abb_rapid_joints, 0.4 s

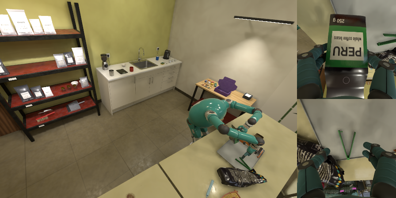R joints 142 81 -107 93 -69 84 137, 551 -309 116, 1 -1 -100, 19 98 -1, 83, tips 0 -51 145, 12 49 146, -12 49 146. L joints 132 31 -72 93 -67 72 68, 386 -173 147, -16 -38 -91, 92 -40 1, 77, tips 0 48 146, 12 -46 147, -12 -46 147. Torso joints 340. Base. Camera 403 -1550 1227, -59 55 -59, 63 77 8
T_ROB_R: MoveAbsJ [141.8,81.1,-106.7,92.7,-68.6,84.4,136.8], vmax, fine, tool0;
T_ROB_R: g_MoveTo 82.8;
T_ROB_R: Set_thumb [0.0,-50.9,145.5];
T_ROB_R: Set_index [11.5,49.0,146.5];
T_ROB_R: Set_middle [-11.5,49.0,146.5];
T_ROB_L: MoveAbsJ [132.4,30.8,-71.6,93.2,-67.3,72.1,68.0], vmax, fine, tool0;
T_ROB_L: g_MoveTo 77.2;
T_ROB_L: Set_thumb [0.0,48.0,145.8];
T_ROB_L: Set_index [11.5,-46.3,146.6];
T_ROB_L: Set_middle [-11.5,-46.3,146.6];
Set_torso [340.0];
Set_base [0.0,0.0,0.0];

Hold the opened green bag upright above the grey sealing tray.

T_ROB_R: MoveAbsJ [141.3,81.3,-106.8,94.1,-69.0,83.5,137.9], vmax, fine, tool0;
T_ROB_R: g_MoveTo 83.2;
T_ROB_R: Set_index [11.5,49.8,146.5];
T_ROB_R: Set_middle [-11.5,49.8,146.5];
T_ROB_L: MoveAbsJ [126.8,41.2,-72.3,110.1,-78.6,53.0,90.9], vmax, fine, tool0;
T_ROB_L: g_MoveTo 62.1;
T_ROB_L: Set_thumb [0.0,35.4,145.1];
T_ROB_L: Set_index [11.5,-35.8,146.0];
T_ROB_L: Set_middle [-11.5,-35.9,146.0];
Set_base [0.0,-0.1,0.0];
